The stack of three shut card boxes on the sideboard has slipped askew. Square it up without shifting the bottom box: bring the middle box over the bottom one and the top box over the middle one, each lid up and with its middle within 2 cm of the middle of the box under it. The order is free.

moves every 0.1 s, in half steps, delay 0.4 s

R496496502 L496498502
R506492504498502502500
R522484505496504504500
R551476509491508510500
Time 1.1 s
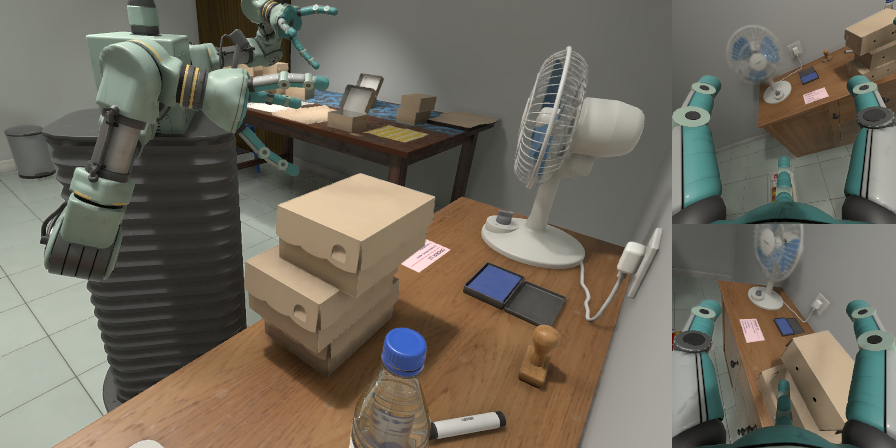C527 R490534406593527525522513403142t500418647i571541647m429541647e409581378 L488507532573531439439490422142t500582647i571459647m429459647e441522630

R581466516487512517500
R607464519483518521500
R627466522481520525500
R637474519479522527500
R643482517477522527500
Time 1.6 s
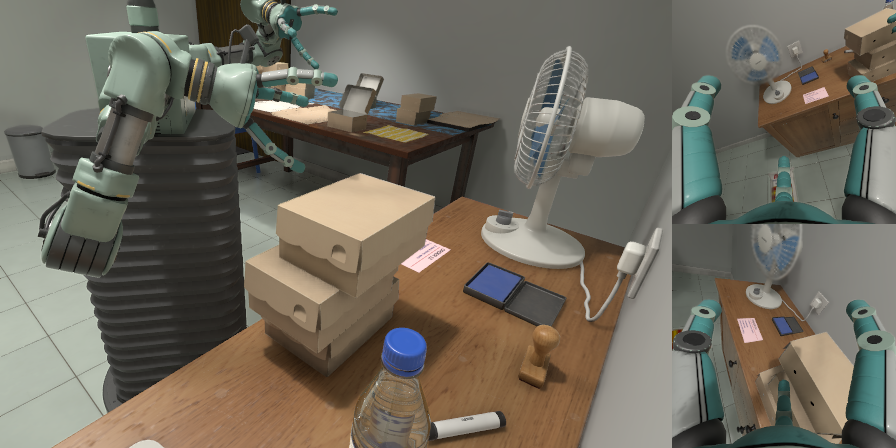C527 R494532406593530523520512403142t500418647i571541647m429541647e411577375 L488507532573531439439490422142t500582647i571459647m429459647e441522630

R645492511477524527500
R644504505477524527500
R644518495477524527500
R642532489477522527500e602326571
R637544481479522527500e612366584
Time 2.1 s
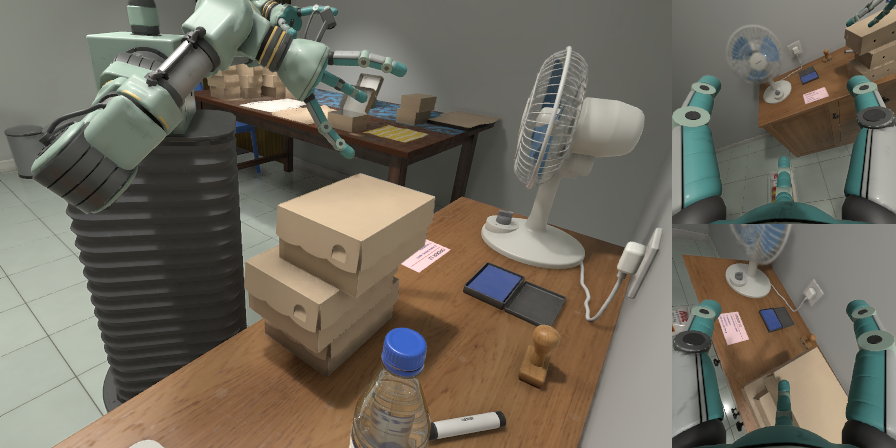C527 R517528409588546508508503400142t500418647i571541647m429541647e425544366 L488507532573531439439490422142t500582647i571459647m429459647e441522630

R633558475479522527500e621404594
R623570468479522527500e621436598
R610580460479522527500e621464598
R594582455479520527500
R574582452481518525500
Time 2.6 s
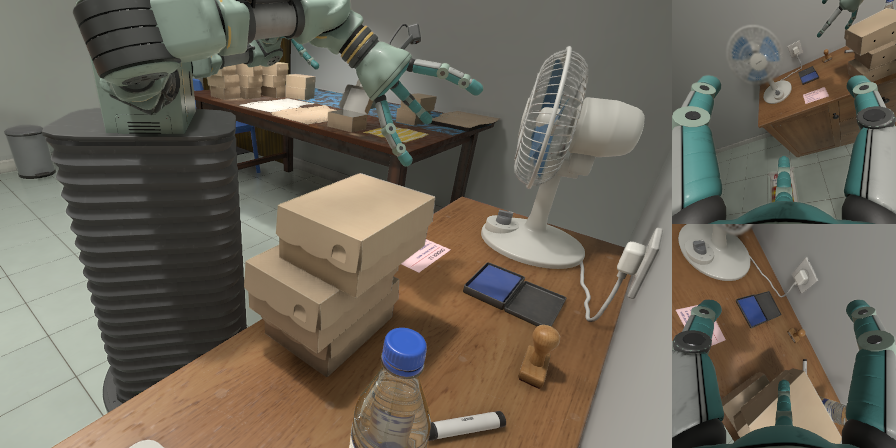C527 R546533406576563485492486401142t500418647i571541647m429541647e441506374 L488507532573531439439490422142t500582647i571459647m429459647e441522630

R552572457485516521500
R532560464489512515500
R517538475492508508500
hold
R500506494
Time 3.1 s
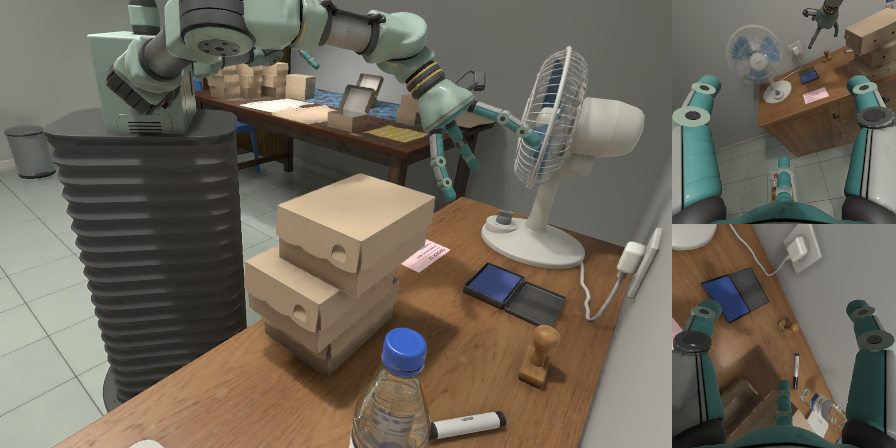C527 R566549398561572467483471406142t500418647i571541647m429541647e462498391 L488507532573531439439490422142t500582647i571459647m429459647e441521630

hold
hold
hold
hold
hold
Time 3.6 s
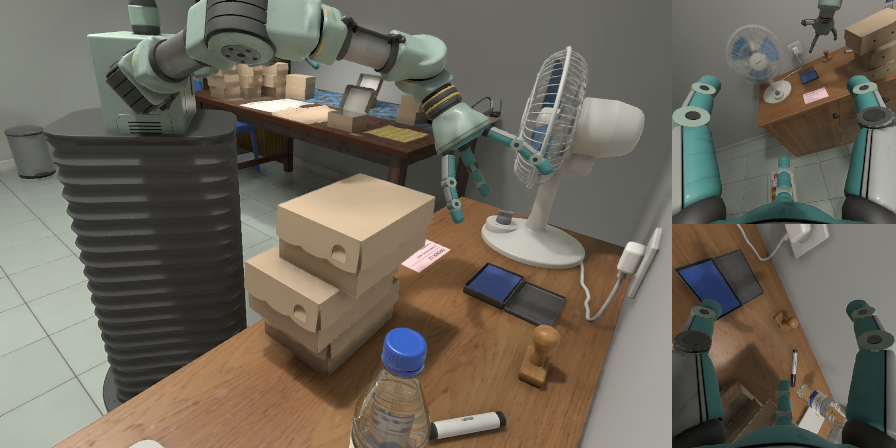C527 R569556393555574461480466408142t500418647i571541647m429541647e469500397 L488507532573531439439490422142t500582647i571459647m429459647e441521630

R494494502
R494492504
hold
R494494502
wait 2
R488498497
R482498493
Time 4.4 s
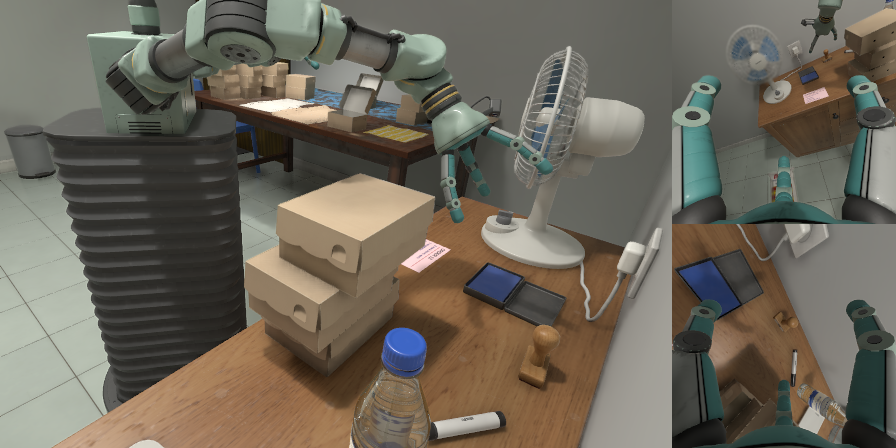C527 R569555394555574461480466408142t500418647i571541647m429541647e469500397 L488507532573531439439490422142t500582647i571459647m429459647e441521630

R471500487
R467500486
R463502486
R463500488
R461498490e479508477
R462498492
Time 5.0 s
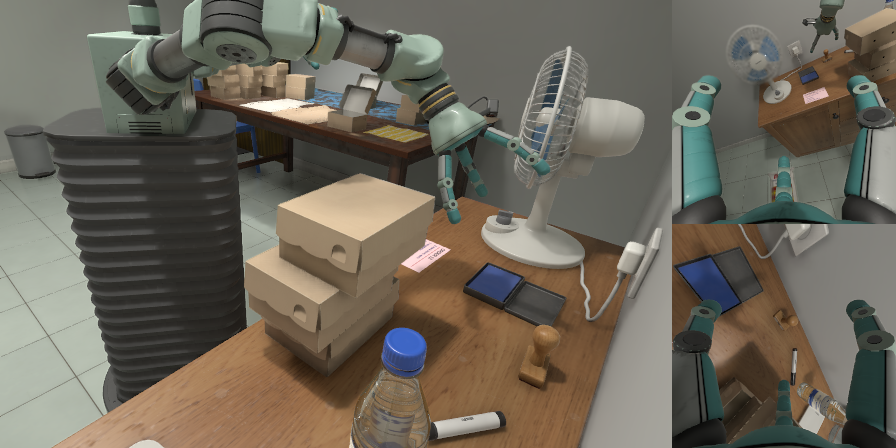C527 R567556393555574461480466408142t500418647i571541647m429541647e468500395 L488507532573531439439490422142t500582647i571459647m429459647e441521630

R462496492
R462496492
R462494492
R462496492
R464496494
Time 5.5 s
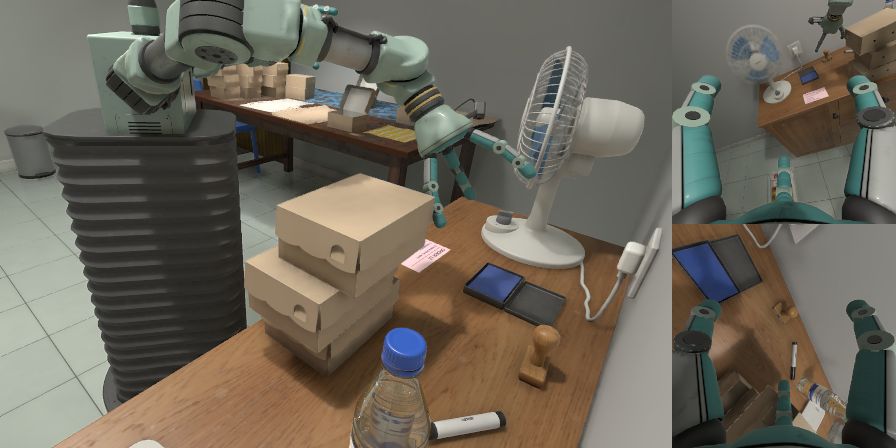C527 R562556390555574461480466408142t500418647i571541647m429541647e462500390 L488507532573531439439490422142t500582647i571459647m429459647e441522630

R468496494
R472498495
R478496497
R486496499
hold
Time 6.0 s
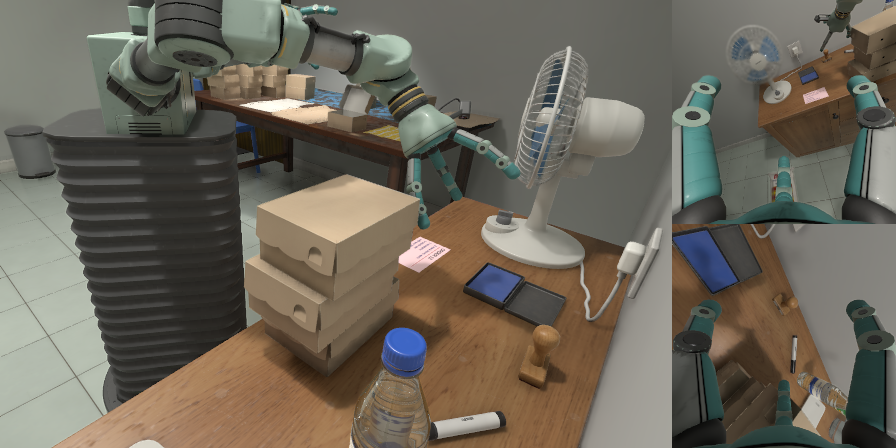C527 R555556388555574461480466408142t500418647i571541647m429541647e457501385 L488507532573531439439490422142t500582647i571459647m429459647e441522630

hold
hold
R506490502
R518478497
R525458481502500500500
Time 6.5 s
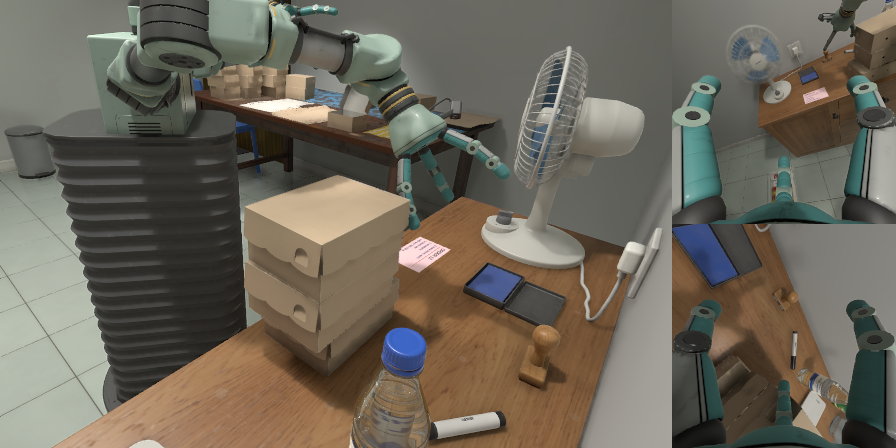C527 R551556387555574461480466408142t500418647i571541647m429541647e454501383 L488507532573531439439490422142t500582647i571459647m429459647e441522630

R526438461
R509422435504502498500e490492497
R486414415504502498500e471496481
R459416398504502498500e448510463
R436422387504502498500
R418432384504502498500
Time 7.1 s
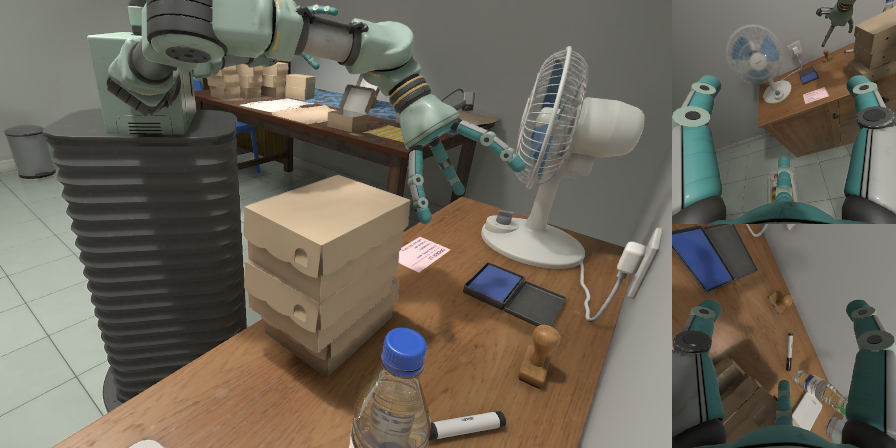C527 R555551384555574462480467408142t500418647i571541647m429541647e455500384 L488507532573531439439490422142t500582647i571459647m429459647e441522630

R406442385504502498500
R396452389504500498500
R388462394504500498500
R385474398504502498500e434598453
R385484404504502498500e454624462
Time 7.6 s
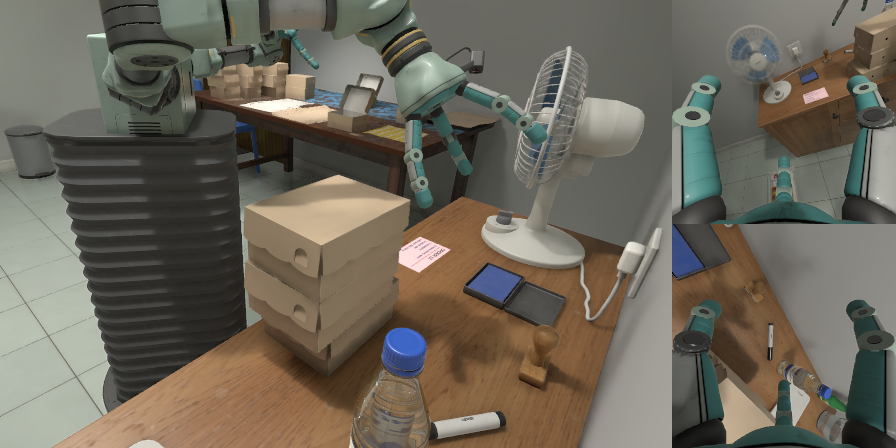C527 R546536364556574463478470407142t500418647i571541647m429541647e445501377 L488507532573531439439490422142t500582647i571459647m429459647e441522630

R402494421504502500500
R421498442e501606490
R436502457502502500500e508582500 Le502500498
R442504465e506560500
R442504465502502500500e490542499 Le502500498
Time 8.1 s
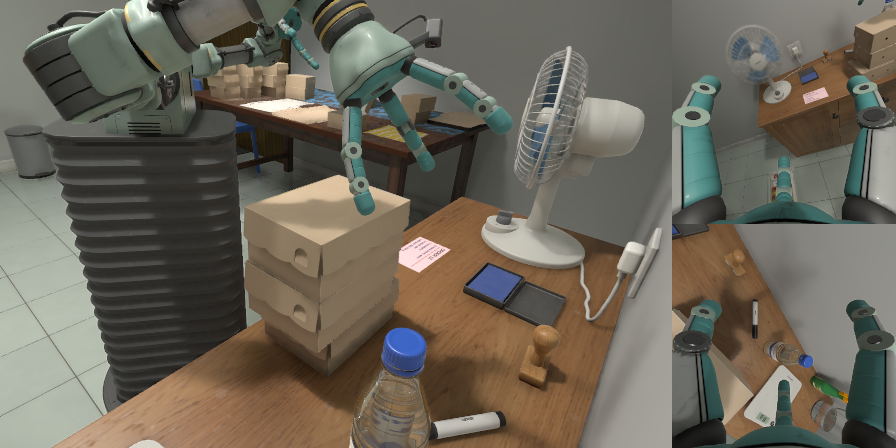C527 R526530343557574465478473406142t500418647i571541647m429541647e430516367 L488507532573531439439490422142t500582647i571459647m429459647e441522630

R440506463e480530495
R440508463e470524494
R440510463e464518492
R442512465502502500500e462516492
R438516461e460524494 L498498502
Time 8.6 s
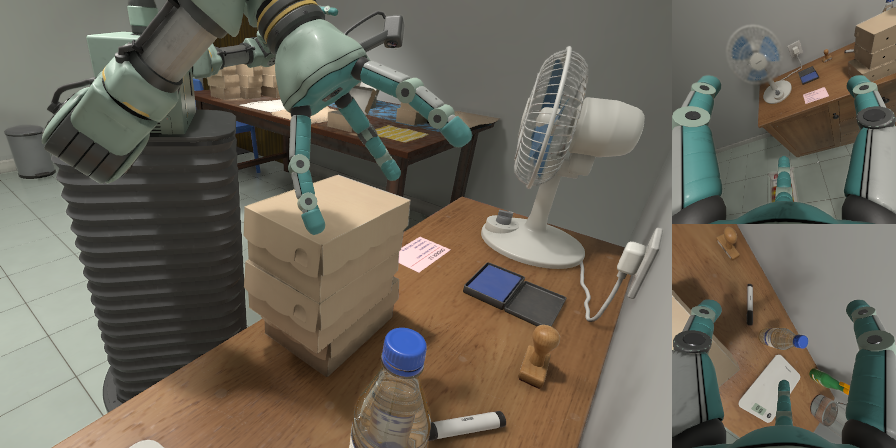C527 R516531336557575467478475406142t500418647i571541647m429541647e430534366 L489507532573531439439490422142t500582647i571459647m429459647e441522630

R420530454504502498500e450540495
R401550445e434554495
R391574443504502498500e416566498
R391592447504502498500e402566501
R406608461e396566507
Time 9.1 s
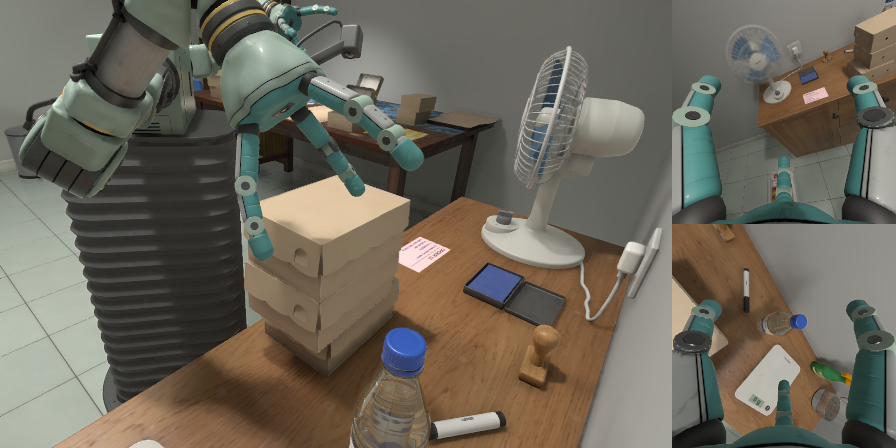C527 R504534327557575468477477405142t500418647i571541647m429541647e424538365 L488507532573531439439490422142t500582647i571459647m429459647e441522630

R425616474504502498500e401562513
R449620491504500498500e417558516
R470616502504500498500e435554519
R491606510504500498500
R503588514
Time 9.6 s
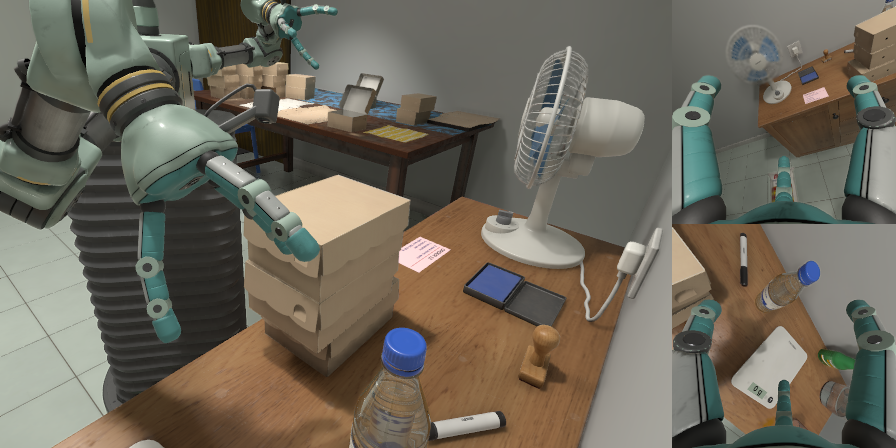C527 R485550318558575469476480405142t500418647i571541647m429541647e408550365 L488507532573531439439490422142t500582647i571459647m429459647e441522630

R511566513
R513544511502500500500
R510522507
R504508506
hold
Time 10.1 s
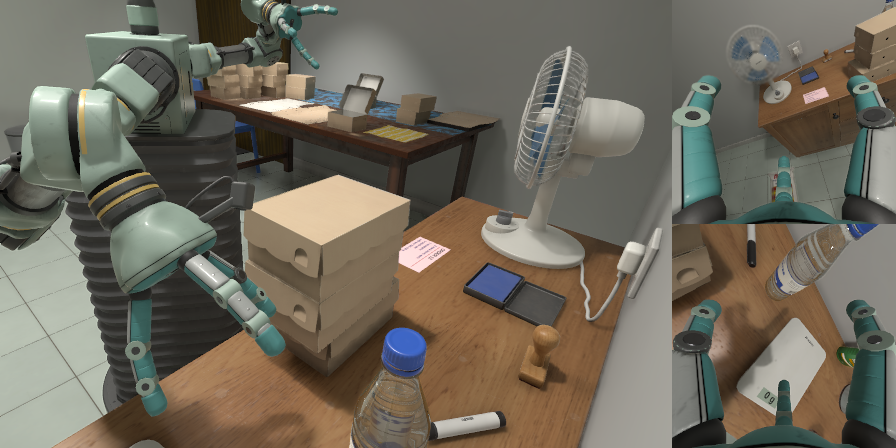C527 R481571318559575470475482405142t500418647i571541647m429541647e396561368 L488507532573531439439490422142t500582647i571459647m429459647e441522630

hold
R504498508
R511498513
R519496521
R521494525
R521494529500500498500
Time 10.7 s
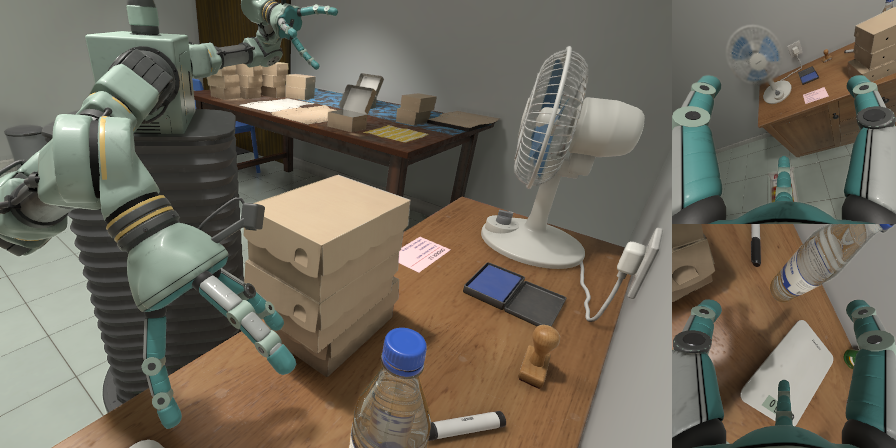C527 R483576319559576471475483405142t500418647i571541647m429541647e396564369 L488507532573531439439490422142t500582647i571459647m429459647e441522630

R520496529
R515496525
R509496520
R505496514
R501496510
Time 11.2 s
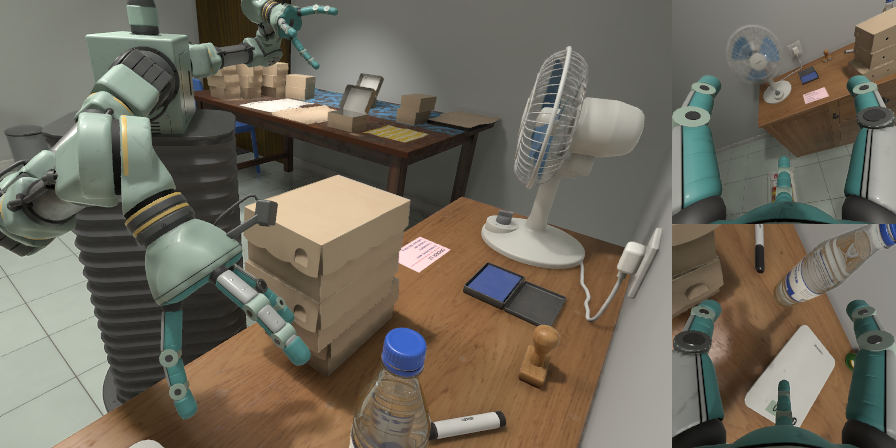C527 R486576321559576471475483405142t500418647i571541647m429541647e397564369 L488507532573531439439490422142t500582647i571459647m429459647e441522630

hold
hold
hold
R501496514
R505496524
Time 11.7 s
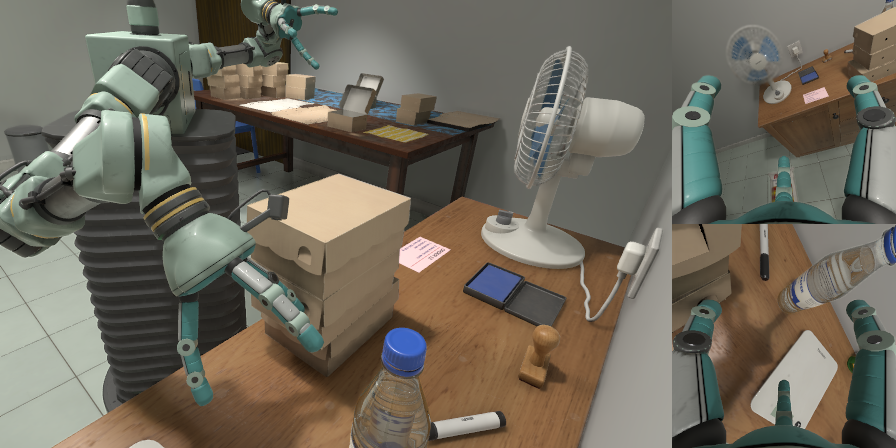C527 R489576325559575471475483405142t500418647i571541647m429541647e398564369 L488507532573531439439490422142t500582647i571459647m429459647e441522630

R508496532
R510496536
R510494534e500492496
R510494532e498486494
R507494528
R505494522
